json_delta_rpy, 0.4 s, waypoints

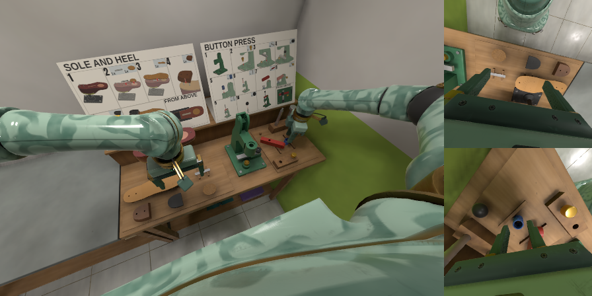R 443 -490 58, 0 0 -100, -87 50 0, 37. L 348 20 182, 0 0 -100, 0 100 0, 110. Base. Camera 128 -26 601, 55 -21 -81, -35 -94 0

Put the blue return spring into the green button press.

{"right": {"position": {"x": -0.2, "y": 0.9, "z": -29.1}}, "left": {"position": {"x": 0.0, "y": 0.1, "z": -0.1}}, "base": {"forward": -0.1, "left": 0.0, "turn_left": 0.0}}
